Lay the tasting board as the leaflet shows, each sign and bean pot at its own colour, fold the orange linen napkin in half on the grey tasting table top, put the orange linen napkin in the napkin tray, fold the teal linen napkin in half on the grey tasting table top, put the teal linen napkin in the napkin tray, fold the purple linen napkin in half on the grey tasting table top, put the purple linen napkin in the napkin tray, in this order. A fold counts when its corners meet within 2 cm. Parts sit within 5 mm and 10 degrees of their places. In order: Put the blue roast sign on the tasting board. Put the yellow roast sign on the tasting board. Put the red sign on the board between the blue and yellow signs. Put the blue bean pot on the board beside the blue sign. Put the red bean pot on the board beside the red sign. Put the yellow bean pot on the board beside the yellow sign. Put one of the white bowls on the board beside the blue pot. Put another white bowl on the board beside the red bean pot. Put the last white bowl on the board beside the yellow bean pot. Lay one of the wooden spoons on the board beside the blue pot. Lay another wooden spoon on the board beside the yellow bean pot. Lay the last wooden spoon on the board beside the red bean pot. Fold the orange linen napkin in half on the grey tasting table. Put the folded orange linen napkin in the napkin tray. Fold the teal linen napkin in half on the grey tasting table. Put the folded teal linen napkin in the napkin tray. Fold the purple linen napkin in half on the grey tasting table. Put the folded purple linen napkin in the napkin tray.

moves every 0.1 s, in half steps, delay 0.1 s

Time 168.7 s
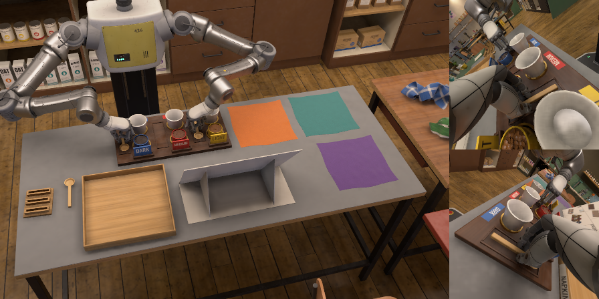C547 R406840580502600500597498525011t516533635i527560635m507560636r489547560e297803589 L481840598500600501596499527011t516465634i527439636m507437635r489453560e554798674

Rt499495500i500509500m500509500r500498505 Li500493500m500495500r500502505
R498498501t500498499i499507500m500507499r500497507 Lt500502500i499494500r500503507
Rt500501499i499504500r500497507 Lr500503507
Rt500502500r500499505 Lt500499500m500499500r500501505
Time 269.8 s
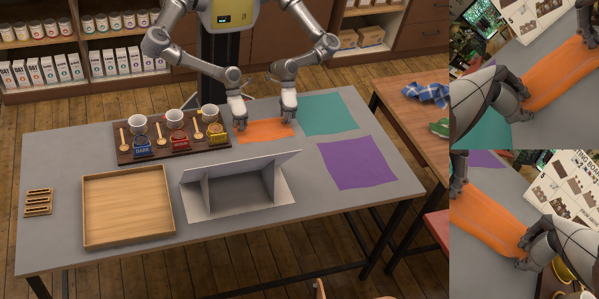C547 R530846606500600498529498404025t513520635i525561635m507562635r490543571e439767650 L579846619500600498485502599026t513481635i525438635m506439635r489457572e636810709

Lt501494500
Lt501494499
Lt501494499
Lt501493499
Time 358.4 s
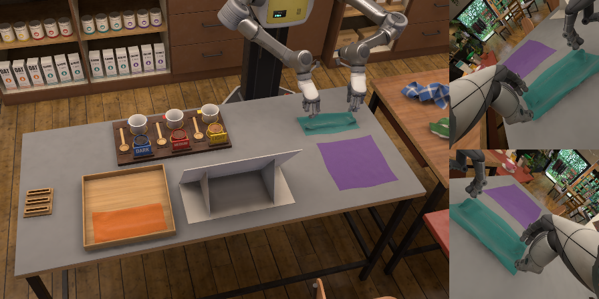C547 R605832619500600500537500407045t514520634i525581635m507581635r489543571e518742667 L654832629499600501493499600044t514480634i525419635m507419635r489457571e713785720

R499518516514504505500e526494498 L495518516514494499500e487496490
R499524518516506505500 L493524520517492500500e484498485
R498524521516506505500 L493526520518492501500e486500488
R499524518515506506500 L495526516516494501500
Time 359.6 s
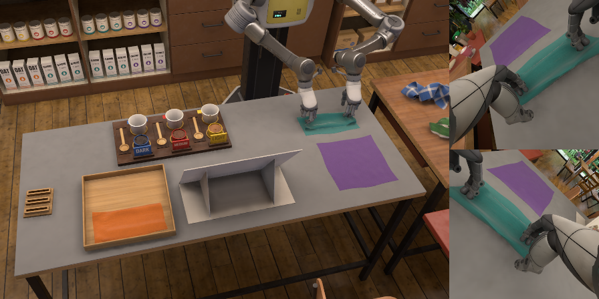C547 R605844624494598518530519407045t514520634i525581635m507581635r489543571e526744665 L651844635497598519485480597044t514480634i525419635m507419635r489457571e709788717

R501500492 L501498492
R501498492 L502498493
R501498492 L502498493
R501498492 L501498492
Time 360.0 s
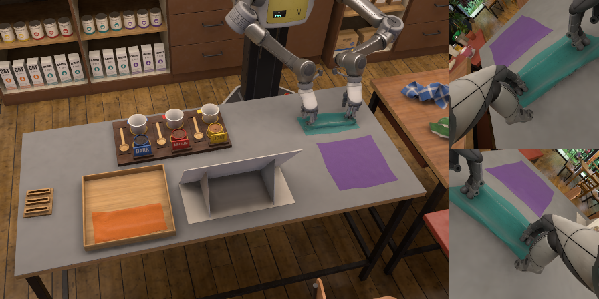C547 R605844622494598518530519407045t514520634i525581635m507581635r489543571e526745665 L652844633497598519485480597044t514480634i525419635m507419635r489457571e708788717

R501498492 L501498492
R501498492 L501498492
R502498493 L501498492
R502498493 L501498492
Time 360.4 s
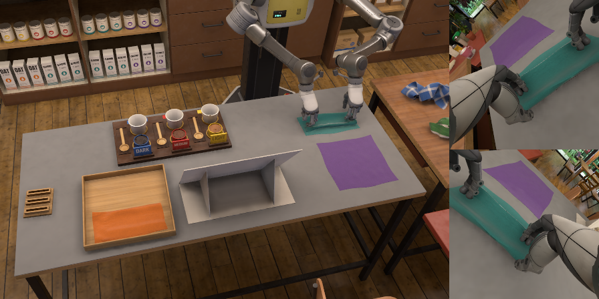C547 R606844620494598518530519407045t514520634i525581635m507581635r489543571e527746665 L653844631497598519485480597044t514480634i525419635m507419635r489457571e707788716

R502496493 L502498493
R501498492 L502498493
R501498492 L502498493
R501498492 L501498492
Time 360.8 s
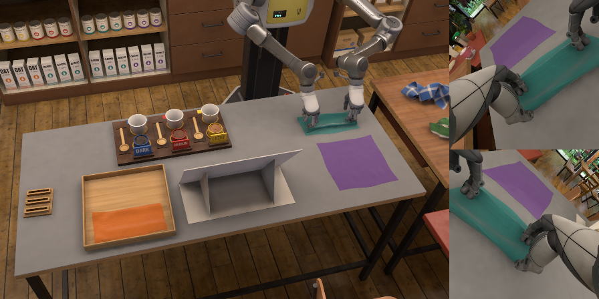C547 R606844618494598518530519407045t514520634i525581635m507581635r489543571e528746665 L653844629497598519485480597044t514480634i525419635m507419635r489457571e706788715

R501498492e516502498 L501498492
R501498492 L501496492
R502498493 L501496492
R502498493 L501498492
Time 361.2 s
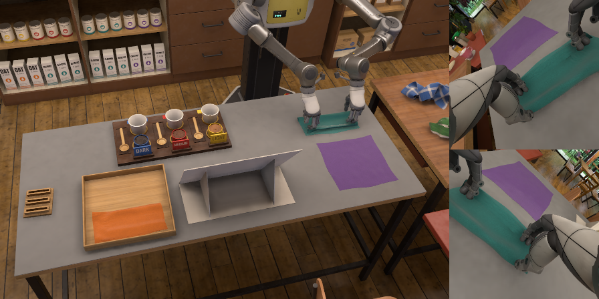C547 R607844616494598518530519407044t514520634i525581635m507581635r489543571e530746665 L654844627497598519485480597044t514480634i525419635m507419635r489457571e705788714

R501498492 L501498492
R501498492 L502498493
R501498494 L502498493
R502498493 L502498493
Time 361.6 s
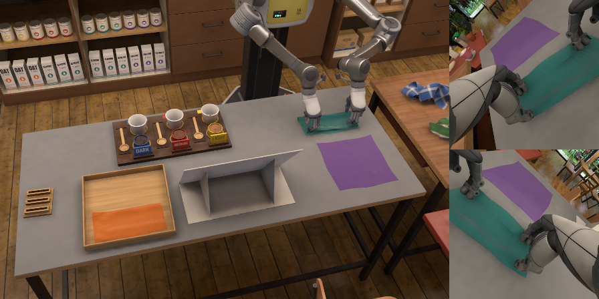C547 R608844614494598518530519407044t514520634i525581635m507581635r489543571e531746664 L654844624497598519485480597044t514480634i525419635m507419635r489457571e704787713

R501498492 L501496492
hold
L500498500
hold
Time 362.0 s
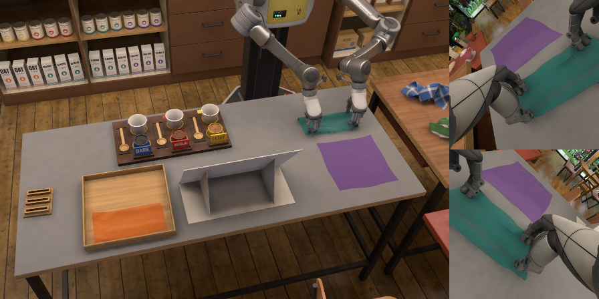C547 R608844612494598518530519407044t514520634i525581635m507581635r489543571e532747664 L655844622497598519485480597044t514480634i525419635m507419635r489457571e703787712

hold
R500500500497502500500t501505500i500497500m500497500 L500500500496500498500t500497500i500503500m500503500
R500500497494502499500t501509500i500494500m500494500 L500500497493500498500t501494500i500506500m500507500
R500500497493500498500t502511500i500491500m500491500 L500500497492500499500t501491500i500509500m500509500
R500500497490500497500t502511500i500490500m500490500 L500500497490498500500t502490500i500510500m500510500
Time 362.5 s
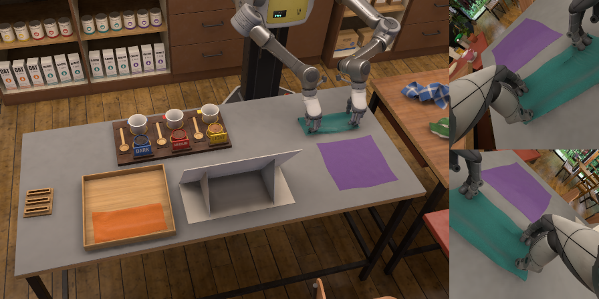C547 R608844611495599516530517406037t514525634i525578635m507578635r489543571e532747664 L655844622498599517485483597038t514477634i525422635m507423636r489457571e703788713

R500502497490500497500t502510500i500489500m500489500 L500502497487498500500t502490500i500510500m500510500
R500502497488500497500t501503500i500494500m500495500 L500502497486500498500t501491500i500505500m500506500
R500502497488500497500t500501500m500498500 L500502497488500497500t500498500i500505500m500504500
R500502497486500495500t500504499i500497499m500498499r500500499 L500502497486500498500t500499500i500501500m500501500
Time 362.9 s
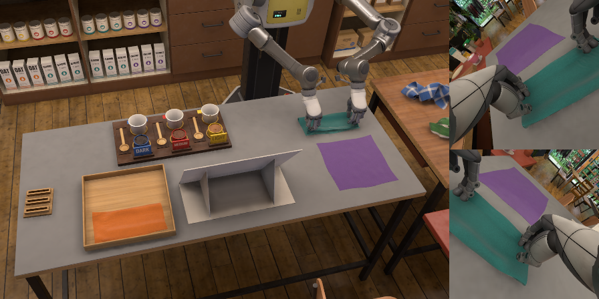C547 R609845610497600509530509405013t516537634i525565636m507565635r489543571e530749664 L655845620499600509484491598014t516464634i525434635m507435636r489457571e705790714

R500502497486500495500t500501500i500498500m500498500r499500500e493518498 L500502497486500498500t500497499i500503499m500503499r500500499
R500502500486500495500t500502499r499500500 L500502497486500498500t500499500i500502500m500501500r500499500
R502500499486500495500t500507498i499496499m500497499r500500499 L500500497484500499500i500501500m500501500r500499500
R500502497486500495500t500500501i500499500m500499500r501500500 L500500497484500499500t500495499i499503500m500503499r500500499e506510508
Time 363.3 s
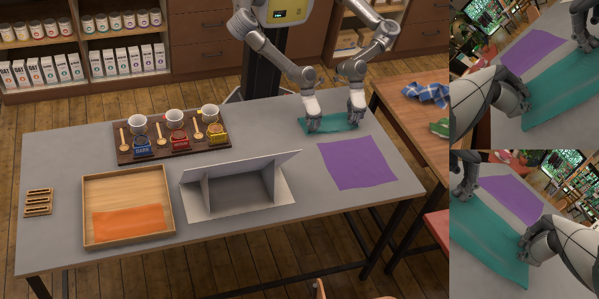C547 R609845609500600499530499405009t517538634i525563636m507564635r489543571e527752664 L655846619501600499484501599009t517462634i526437635m507437635r489457571e706793716

R499502498484500495500t500498501 L500500500484500499500t500501500i500501500m500501500r500501500
R498500501484500495500r500500501 L498500501486500498500t500497499i500502499m500502499
Rt500498500i500501500 L500500503490500497500t500502501i501498500m500498500r500500501
hold
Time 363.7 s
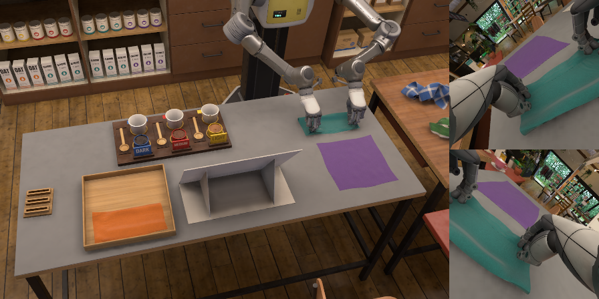C547 R609845608503599489530489405007t517540634i525562635m507563635r490543571e524757663 L655846618502599489484511598006t517461634i525439635m507439635r489457571e708796719

Rt500498501 Lm500498501
Rt500498501
Rt500497501 Lt500502501
hold
Rt499496500i500501500m500502500 Lt499504501i500498500m500498500
R500502503503500500500t499491500i500505500m500505500 L498502501503500500500t499509500i500495500m500495500
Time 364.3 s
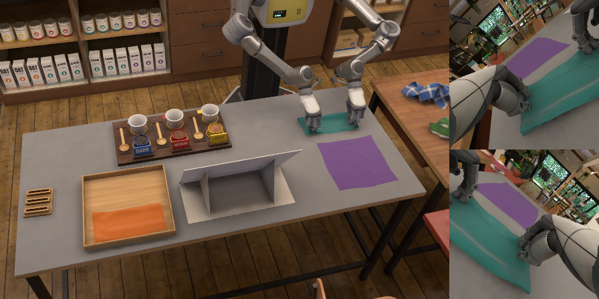C547 R609845608504599487530486406008t517539634i525563635m507563635r489543571e524757663 L655845618503599486484514598008t517461634i526437635m507437635r489457571e708796719

R500502503506500501500t498487500i500508500m500508500 L497502502504500502500t498514500i500492500m500492500
Rt497482500i500510500m500510500 L496502505504502502500t497519500i500490500m500490500
R501500504504500502500t497479500i500511500m500511500 L496502505506502501500t497521500i500490500m500489500
R502502506504500502500t496478499i500511500m500512500 L496502505506500501500t496523499i500489500m500489500
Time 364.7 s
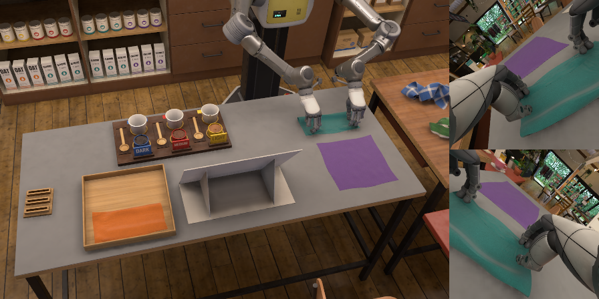C547 R609845608504599490530489405028t515529633i525573635m507572635r489543571e524757663 L655845618501599489485511598028t515471633i526427635m507427635r489457571e708795718

Rt496477499i500511500m500514500 Lt496524499i500489501m500489500
R501502504503500500500t497478498i500510500m500516500 L498502504503500500500t496523498i500489500m500490500
R499502506503500500500t497479498i500510500m500513500e510492500 L496502505503500500500t497521498i500490500m500490500
R499502506503500500500t497482498i500510500m500508500e512496499 L498502507t497519498i500490500m500490500
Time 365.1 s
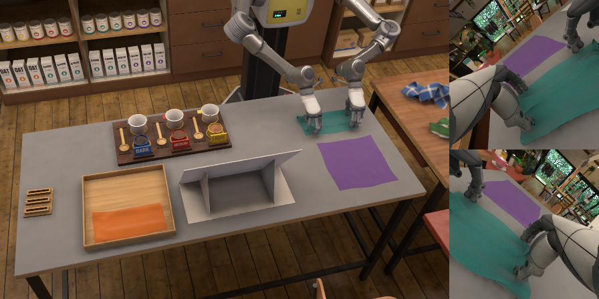C547 R610845608503600492530491405063t512508632i525585635m507588635r489543571e525756663 L654845618501600492485508598063t512493632i526414636m507414636r489457571e707795718

Ri500508500m500504500 L498502507502500499500t498512499
R501500504501500502500t499494500 L499500506502500499500t499505500m500496500
Rt500501501 L496500505t500499500
R501498504t501505501 L498498504500500500500t501495501
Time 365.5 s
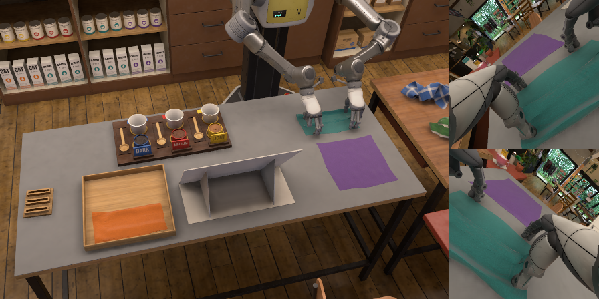C547 R610846609502600494529493405089t509491631i525596635m507597635r489543571e526754663 L654846619501600493484507599089t509509631i526404636m507404636r489457571e707794717

R501498504500498500500t501509501 L496498505t501492501
R501498504 L495498504501500502500t501492501
R500498503502500499500t501506500 L495500504t501495500
R500500503 Lt501497500
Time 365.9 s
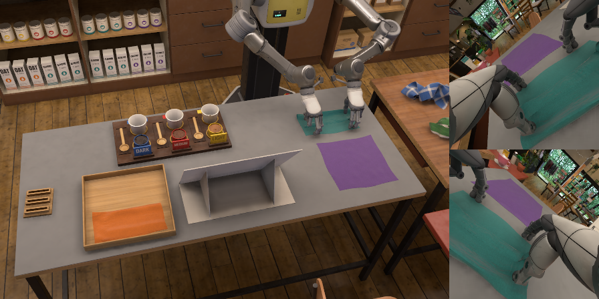C547 R610846610502600494530494405081t510499632i525596635m507597635r489543571e527754663 L653846620500600495484505599081t510501632i526404636m507404636r489457571e707794717

R501500504t500503500 L496498505t500498500
Rt500503501 L496498505500500500500t500497500
R501498504501500502500t501504501 L496500505
Rt501505501 Lt500498501
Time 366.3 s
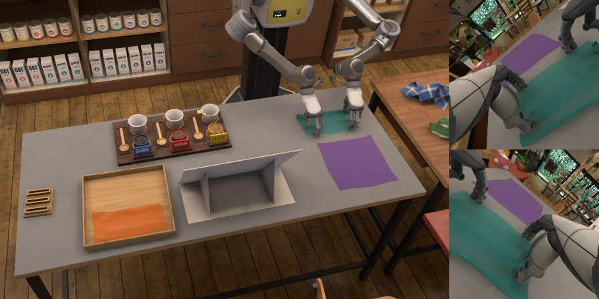C547 R610846610502600495530495405078t511502632i525596635m507597635r489543571e527754663 L653846621500600495484505599078t511499632i526404636m507404636r489457571e707794717

R502500503 L498498504
R501500504t500501501 L496498505502500499500t500498500
L496500505t500498500
R501500504 Lt500498500
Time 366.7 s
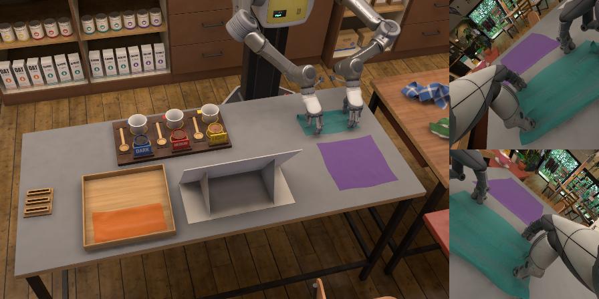C547 R611846611501600496530496405074t511506634i525596635m507597635r489543571e527753663 L652846621501600496484504599076t511496633i526404636m507404636r489457571e707794717

hold
Rt500499500 Lt500499501
hold
hold
R500494503t501503500i500497500m500496500 L498494504t501495501i500502500m500504500
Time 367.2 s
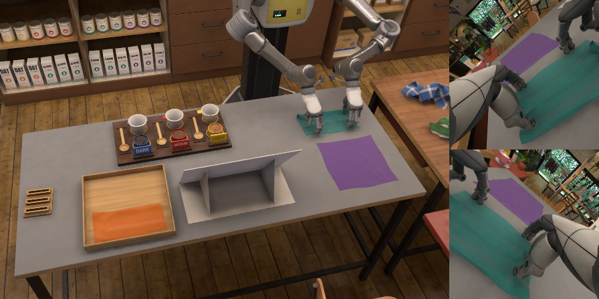C547 R611845611501600496530496405074t511506634i525596635m507597635r489543571e527753663 L652846621501600496484504599075t511495634i526404636m507404636r489457571e706794717

R498488504t501505500i500495500m500495500 L498488504t501495500i500504500m500505500
R498482504t501505500i500495500m500495500 L499480506m500505500
R499478506t501505500i500495500m500495500 L499476506t500497500i500504500m500505500
R499478508t501504500i500495500m500495500 L498478507t501496500i500504500m500505500
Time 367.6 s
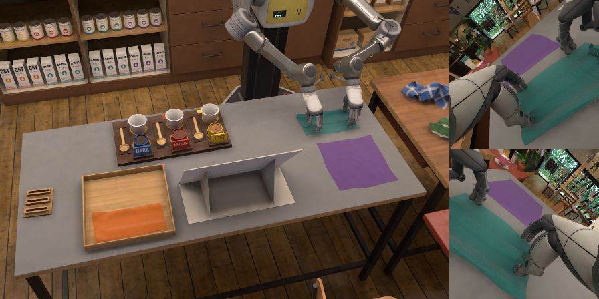C547 R611843611501600496530496405064t512511634i525591635m507591635r489543571e527752664 L652843622501600496484504599065t512490634i526408636m507409636r489457571e707793717

R497482510t501504500i500495500m500495500 L499480508i500504500m500505500
R498488511t501504500i500495500m500495500 L500486510498500501500t501496500i500504500m500505500
R498494511497502500500t501504500i500495500m500495500 L498492511t501496500i500505500m500505500
R498498511t501504500i500495500m500495500 L500496513t501496500i500505500m500505500
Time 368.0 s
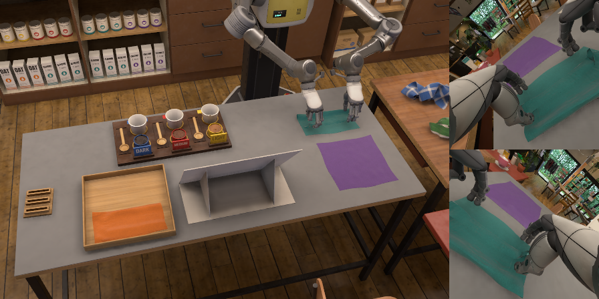C547 R610840613502600495530495405052t513516634i525585635m507585635r489543571e525750664 L652840623500600495484505599054t513485634i526413636m507416636r489457571e708792718

R497498510t501504500i500495500m500495500 L500498510499498498500t501496500i500505500m500505500
R497498510t501504500i500495500m500495500 L500498510t501496500i500506500m500506500
R497498510i500495500m500495500 L498500511t501496500i500506500m500506500
R497500510500502500500t500503500i500495500m500495500 L498498511498500501500t501496500i500506500m500506500
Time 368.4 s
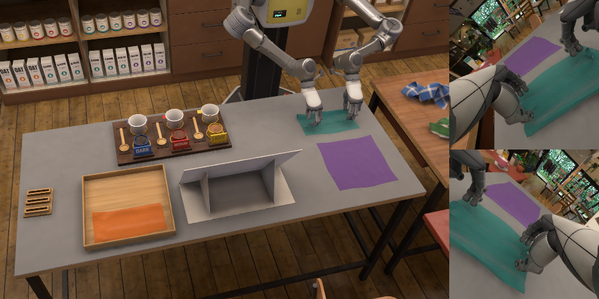C547 R610840615502600495529494405041t514521634i525578635m507578635r489543571e525750664 L652840625501600494484506598042t514480634i526421636m507423636r489457571e709792719

R497498510499502498500t500503500i500495500m500496500 L499500508t501496500i500506500m500506500
R498498511t501503500i500495500m500495500 L499500508t501496501i500506500m500506500
R497500510t501504500i500495500m500495500e507498500 L498498511499498498500t501496500i500507499m500506499
R499500508498500501500i500495500m500495500e507498500 L498498511t501495500i500507500m500506500
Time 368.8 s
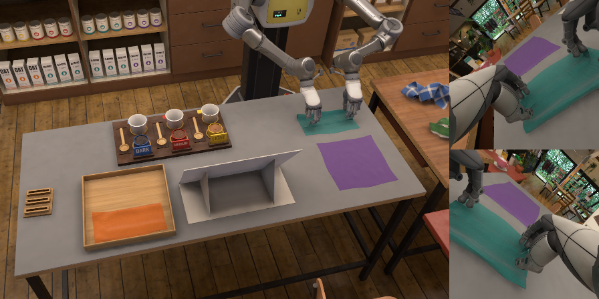C547 R610840616502600494528494404031t514525634i525572635m507572635r489543571e523750664 L652840627500600494483506598029t514475634i526428636m507431636r489457571e710793720

R500498510t501503500i500495500m500495500 L500498510t501494500i500506500m500505500
R498498511t501503500i500495500m500495500 L502498509i500505500m500505500
R497498510499502498500t501504500i500495500m500495500 L500498510498500501500t501495500i500506500m500504500
R497500510i500495500m500495500 L497500510t501495500m500503500
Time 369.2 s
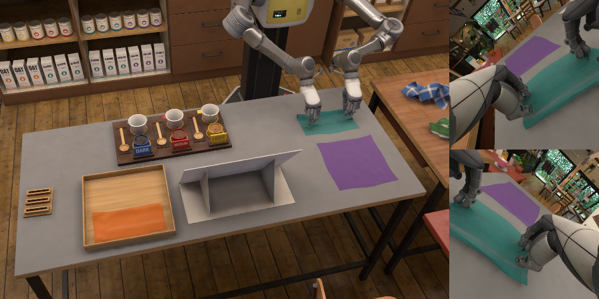C547 R609840618502600493528493404020t515529634i525565636m507565635r489543571e524750664 L652840629501600493483507598016t515469634i526436636m507438635r489457571e711793720

R497500510t501504501i500496500m500496500 L499500508t501495500
R497498510t501504501 L500498510499498498500t501495500
R497498510498500501500t501504500 L500498510t501495500
R497500510497502500500t501506500 L498502511t500497499i499502499m500502499
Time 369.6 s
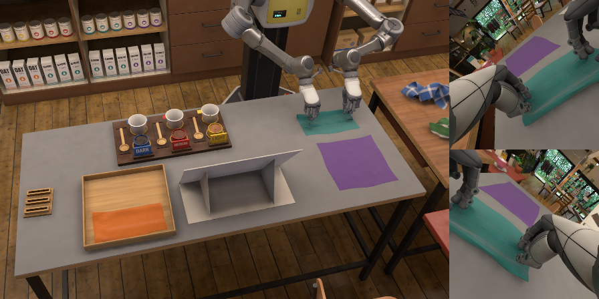C547 R609840619503600493528492404012t516533635i525561636m507561635r489543571e523750664 L652840630501600492482508598007t516463634i526440636m507440635r489457571e711794721

R499502508t501506500 L498504511t500493498i499504499m500504499r500500498e501500502
R499504508t500503500 L499504508497500500500t500499500i500499500m500499500r500500499e501500502
R499506508t500504498i500498499m500498499r500500499 L499504506m500498501r500500501
R499508506t500502500i501500500m500499500r500500501 L499508506r500500501
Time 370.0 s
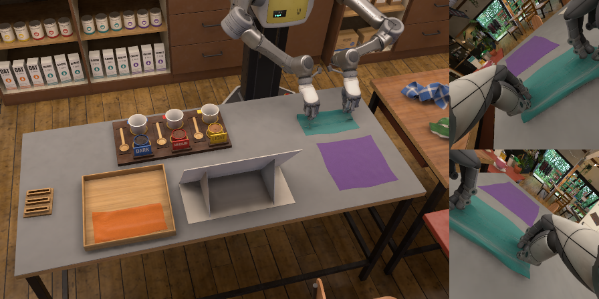C547 R609841621503600492527491404005t517539634i525560636m507561635r489543571e522751664 L651841632501600491482509598001t517458634i525441635m507441635r489457570e712794722

R500508503r500500501 L500508503
R500510503m500501501 L498508501
R498510504 L498510501
R498508501i499500500r500500499 L500510503
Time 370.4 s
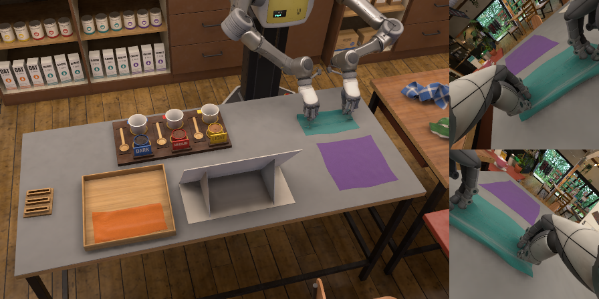C547 R609844621503600492527491404003t517541635i526560636m507560635r489543572e522753664 L651843632501600491482509598004t517459634i526439635m507440636r489457571e712795723

R498508501 L500508503
R500508503 L500508503
R500508503 L498508501
L500506503
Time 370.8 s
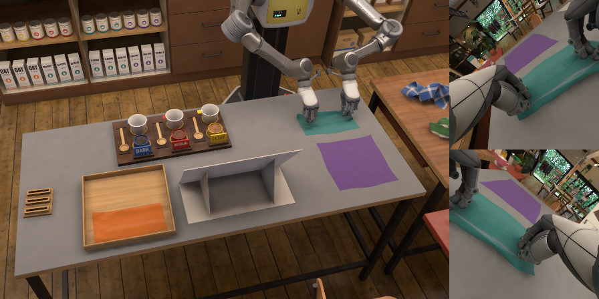C547 R609845621503600492527491404003t517541635i525560636m507560636r489543571e522754664 L651845632501600491482509598003t517459634i526439635m507440636r489457571e712797723

hold
Rt500499500
L500502500
Rt500497500i500501500m500501500 Lt499504501i500498500m500498500
R500504497501500502500t499493500i500505500m500505500 L500502497503500500500t498509501i500495500m500494500
R502504496503500500500t498489500i500508500m500508500 L501502494506500501500t498513501i500492500m500491500
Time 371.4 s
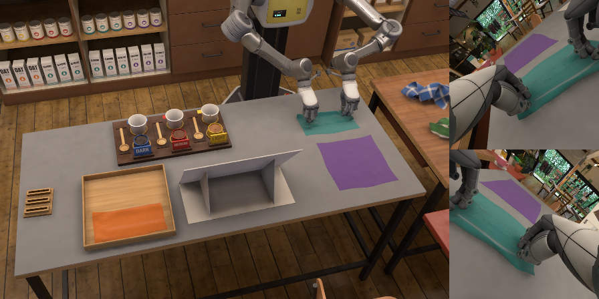C547 R609846621503600492527491404003t517541634i525560636m507560636r489543571e522755664 L651846632501600491482509598003t517459634i526439635m507439636r489457571e712797723

R501502494503500500500t498485500i500510500m500510500 L501502494506500501500t497518500i500490500m500490500
R501502494503500500500t497481500i500511500m500511500 L502502496506500501500t496522500i500489500m500490500
R502502496503500500500t496478500i500511500m500511500e514494499 L502502496t496525500i500489500m500490500
R500502497503500500500t496477499i500512500m500511500e514494499 L502502496t496525499i500489500m500489500
